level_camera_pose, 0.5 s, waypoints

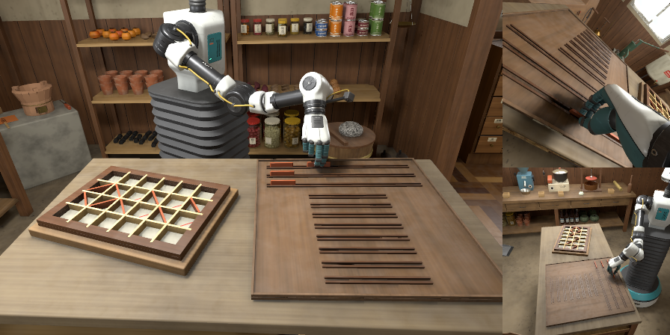R 189 502 903, 0 100 0, -3 0 -100, 0, tips 15 39 125, 21 54 125, 5 54 124, -9 38 59, -21 38 55. Base. Camera 531, -1 50 87, 100 3 0
R547625476500600500497500400000t500500500i500500500m500500500r500500500l500500500 B500500500

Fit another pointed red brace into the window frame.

R539614471501600501506501400000t501514495i499494498m500494497l501500500
